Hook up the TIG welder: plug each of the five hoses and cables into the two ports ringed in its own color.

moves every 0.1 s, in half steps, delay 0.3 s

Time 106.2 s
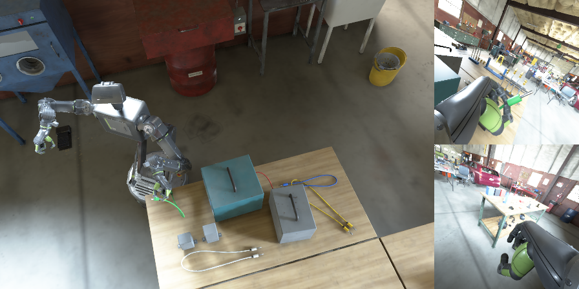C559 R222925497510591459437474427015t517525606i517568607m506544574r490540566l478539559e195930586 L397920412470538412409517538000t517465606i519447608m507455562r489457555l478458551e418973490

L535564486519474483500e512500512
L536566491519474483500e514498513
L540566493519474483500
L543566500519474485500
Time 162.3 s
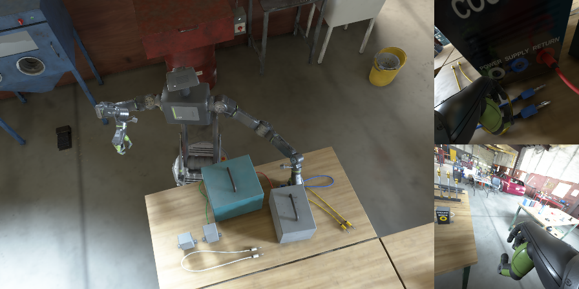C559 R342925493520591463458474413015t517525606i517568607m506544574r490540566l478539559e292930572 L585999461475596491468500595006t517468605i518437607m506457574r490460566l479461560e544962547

hold
Lt501507504
Lt501508504
Li499495502
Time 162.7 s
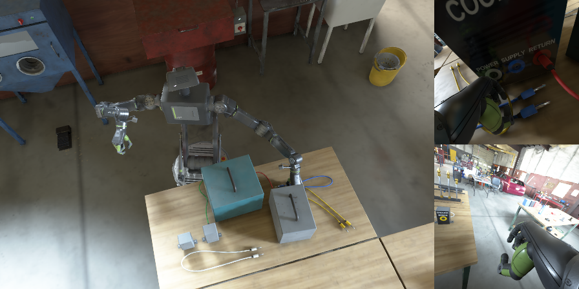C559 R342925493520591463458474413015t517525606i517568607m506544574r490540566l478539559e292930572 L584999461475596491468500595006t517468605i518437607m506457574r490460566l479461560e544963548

Lt501508504
Lt501509503
L490508500t500514503i498490502
L489492504t500515503i498489502
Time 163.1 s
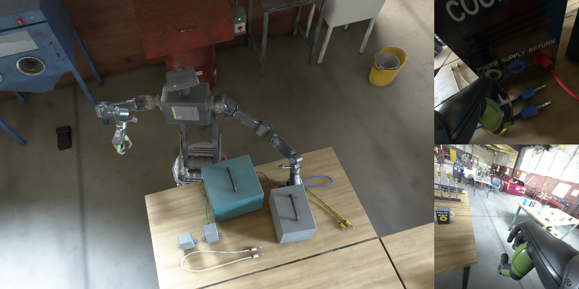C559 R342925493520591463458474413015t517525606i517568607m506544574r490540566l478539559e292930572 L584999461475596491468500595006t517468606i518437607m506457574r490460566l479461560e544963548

L488474508t500515503i498488501
L492460511
L494452509t499504500i500499500
L495466505t499488496i502513496m500500498r500500498l500500498
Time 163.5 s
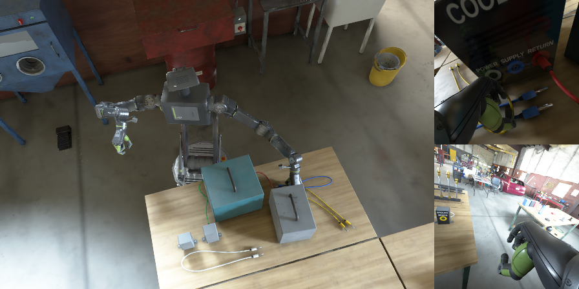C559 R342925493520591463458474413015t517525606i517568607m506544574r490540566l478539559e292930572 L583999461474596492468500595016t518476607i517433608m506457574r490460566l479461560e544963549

L495488503t500479493i503520492m500500497r500500497l501500497
Lt500496499i500501500m500500501r499500500l501500500
Lt500502501m500500502l500500501
Li498491504r500500502
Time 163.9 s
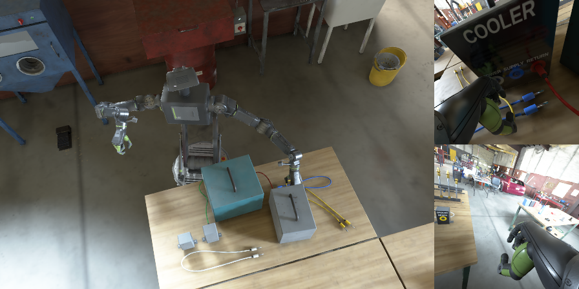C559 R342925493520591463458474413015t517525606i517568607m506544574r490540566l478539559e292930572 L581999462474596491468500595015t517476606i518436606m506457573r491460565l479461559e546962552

L500496502
Li500499500
hold
L495496503
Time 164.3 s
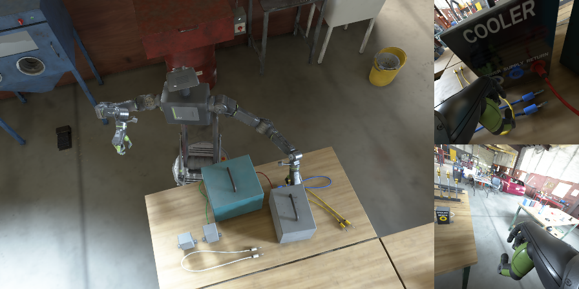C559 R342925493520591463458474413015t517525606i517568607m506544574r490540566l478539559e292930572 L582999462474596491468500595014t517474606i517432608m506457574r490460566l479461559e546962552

L483494515
L469492525500502500500
L462490531
L462488530
L476492518500502500500
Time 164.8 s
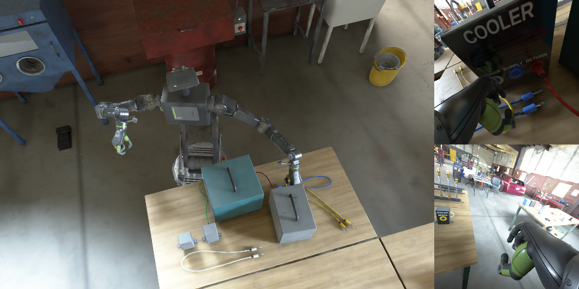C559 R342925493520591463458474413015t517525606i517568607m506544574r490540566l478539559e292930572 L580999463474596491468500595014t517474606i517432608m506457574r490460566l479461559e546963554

hold
hold
hold
hold
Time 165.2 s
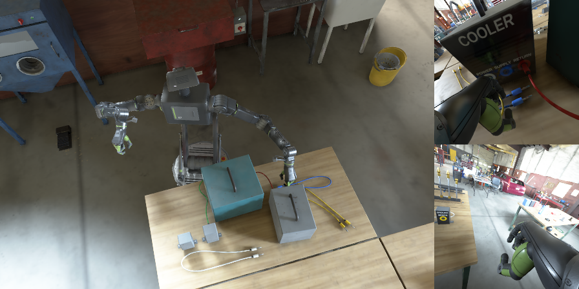C559 R342925493520591463458474413015t517525606i517568607m506544574r490540566l478539559e292930572 L573997469475596492470500595014t517474606i517432608m506457574r490460566l479461559e546966562

hold
L499516494
L498536487500502502500
L498548487
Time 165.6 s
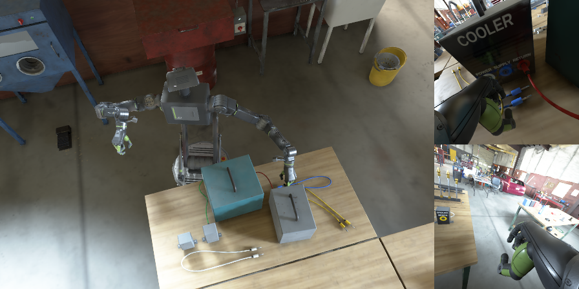C559 R342925493520591463458474413015t517525606i517568607m506544574r490540566l478539559e292930572 L573998469474596492470500595014t517474606i517432608m506457574r490460566l479461559e546966562

L499546492
L498532498
L498516500
hold
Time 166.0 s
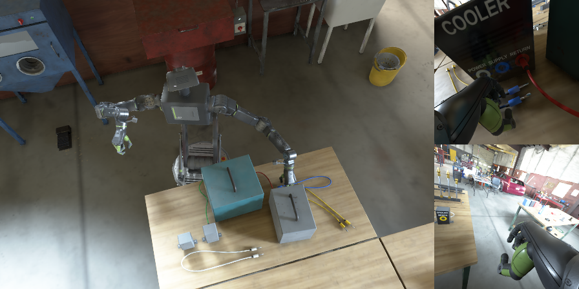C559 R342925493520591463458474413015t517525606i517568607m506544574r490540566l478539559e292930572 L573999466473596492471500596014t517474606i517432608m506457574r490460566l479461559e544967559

L497508504
L499506504502502500500
Li499499501
Li499499502
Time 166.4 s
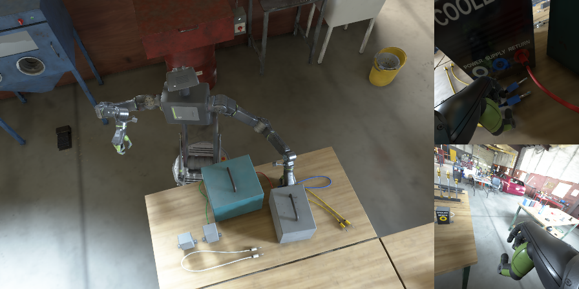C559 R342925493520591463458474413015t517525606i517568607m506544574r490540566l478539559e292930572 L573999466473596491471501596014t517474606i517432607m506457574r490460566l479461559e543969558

hold
hold
hold
hold
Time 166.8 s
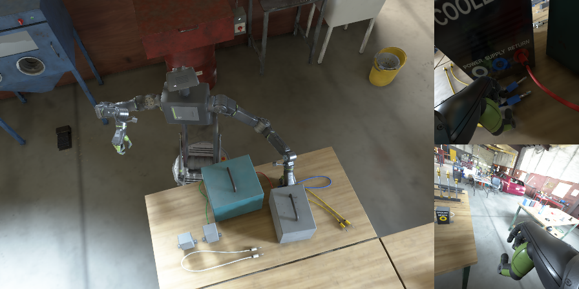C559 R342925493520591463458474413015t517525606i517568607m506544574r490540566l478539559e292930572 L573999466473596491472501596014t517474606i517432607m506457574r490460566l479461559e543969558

hold
hold
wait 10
L498502502
Lt501495500i501505500
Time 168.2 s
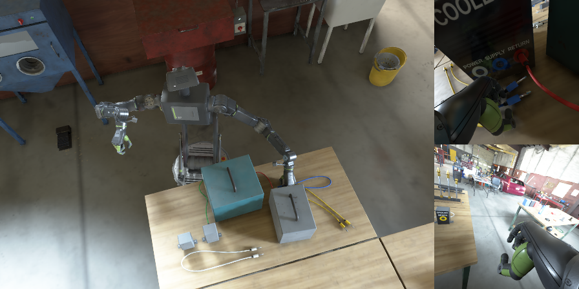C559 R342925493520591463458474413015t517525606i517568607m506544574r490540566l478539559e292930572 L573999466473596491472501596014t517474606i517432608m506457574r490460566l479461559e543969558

L500502502
L499502504t500496500i500505500
Li500505500
Lt500499500i501505500
Lt500498500i501505500
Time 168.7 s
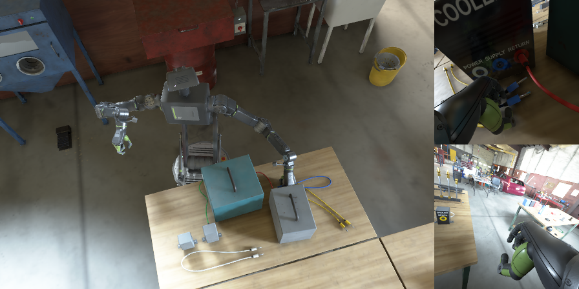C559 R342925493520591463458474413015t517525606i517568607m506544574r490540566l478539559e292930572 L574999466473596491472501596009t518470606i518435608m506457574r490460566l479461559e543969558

Lt500497500i500505500
Lt500497500i500505500
Lt500497500i500505500
Lt500498498i500503498r500500499
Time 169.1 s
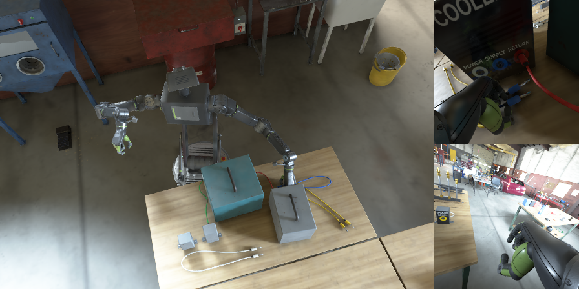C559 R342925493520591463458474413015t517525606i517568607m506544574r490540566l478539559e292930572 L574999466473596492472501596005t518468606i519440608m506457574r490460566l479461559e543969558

Lt501490494i502510494m500500498r500500497l500499498
Lt502483490i503516490m500500497l501500497
Lt503481489i504518489m500500497r500500497l501499497
Lm500500497r500500497l501499498
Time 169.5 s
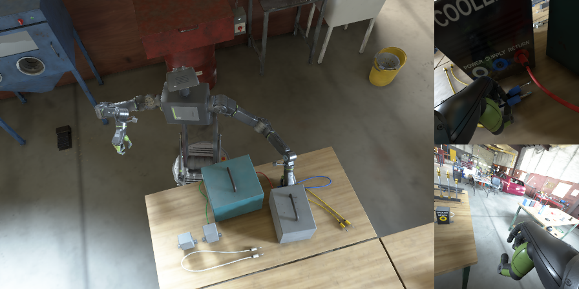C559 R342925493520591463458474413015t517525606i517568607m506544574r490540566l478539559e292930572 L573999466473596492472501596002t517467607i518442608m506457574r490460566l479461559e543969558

Lm500500497r500500497l500500498
Li503515491m500500497r500500497l500500498
Lm500500497r500500497l500500498
hold
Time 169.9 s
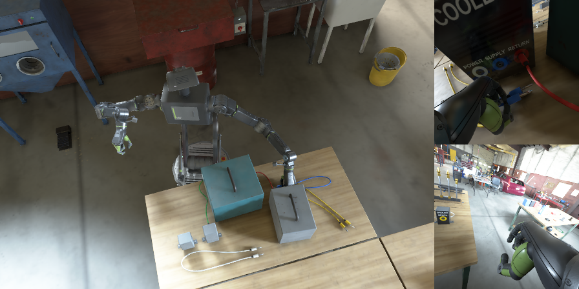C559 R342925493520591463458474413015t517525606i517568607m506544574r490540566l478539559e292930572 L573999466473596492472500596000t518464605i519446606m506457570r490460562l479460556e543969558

Lt502483490m500500497r500499498l500499498
L498500502
L498488502500496500500
L497472506500492500500i503516490m500499498r499499499l500499499
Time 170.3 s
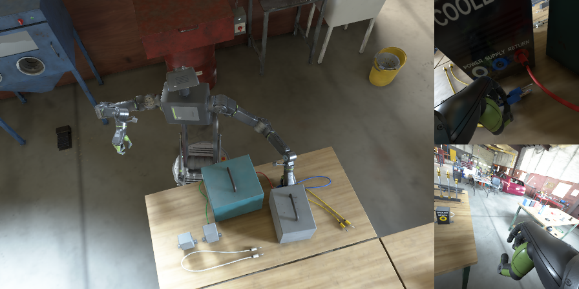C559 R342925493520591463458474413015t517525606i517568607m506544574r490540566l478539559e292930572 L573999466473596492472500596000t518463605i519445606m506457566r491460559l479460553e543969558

L486448520500484502500t502485491i503515491
L473430536499476506500t501489494i502511494m500499498r500499498l500499499
L460436552497470506500t501492496i501509496m500499499
L452448560497468506500t501490495i502510495r500499499
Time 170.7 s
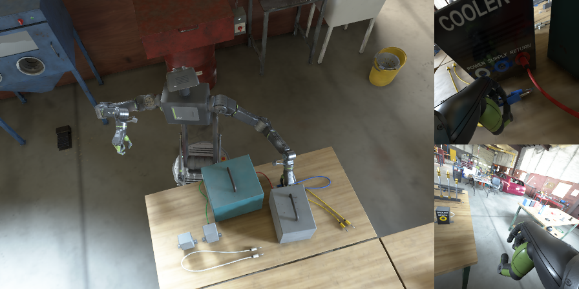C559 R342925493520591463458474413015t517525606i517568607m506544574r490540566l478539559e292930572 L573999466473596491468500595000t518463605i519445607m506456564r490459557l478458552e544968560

L447460563497468507500t502487493i503512493r499498500
L447466563497468507500t502485492i503514492
L446470563497468506500t503483490i504515490
L446470563497468506500t503482489i504517489
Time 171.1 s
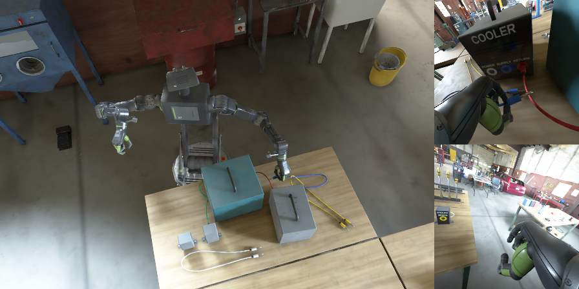C559 R342925493520591463458474413015t517525606i517568607m506544574r490540566l478539559e292930572 L564992477472594482448501585000t517464606i519445607m506455562r490458556l478458551e542971573

L451474556497472506500
L459478547497478506500
L467482537497482504500
L476488528500486502500
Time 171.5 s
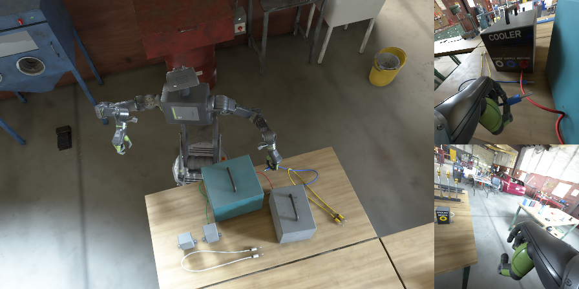C559 R342925493520591463458474413015t517525606i517568607m506544574r490540566l478539559e292930572 L552986490474593473429501570000t517463606i519446607m506455562r490456556l478458551e534979586

L487494514
L495496503500498502500
hold
hold
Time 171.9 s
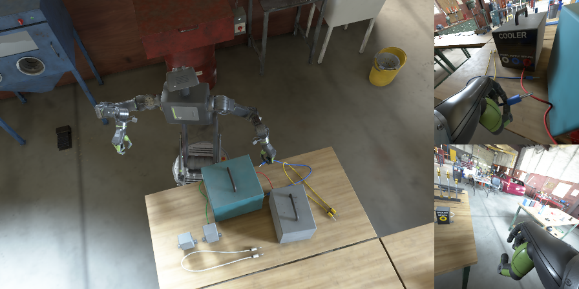C559 R342925493520591463458474413015t517525606i517568607m506544574r490540566l478539559e292930572 L546983497476592468420500561000t517463606i519446607m506455562r490456556l478458551e528982591

hold
hold
L500500498
L502502498
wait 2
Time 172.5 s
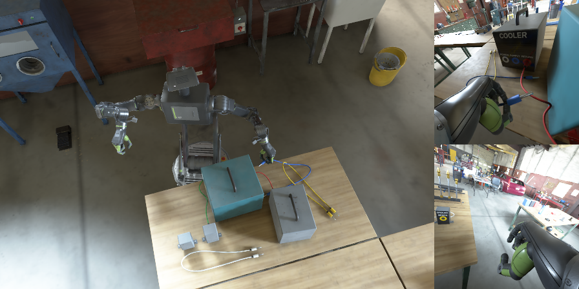C559 R342925493520591463458474413015t517525606i517568607m506544574r490540566l478539559e292930572 L546983497475591468420500560000t517463606i519446607m506455562r490456556l478458551e528983591

hold
L502484498498498502500e508492499
L505464497493496503500
L509438496488494508500
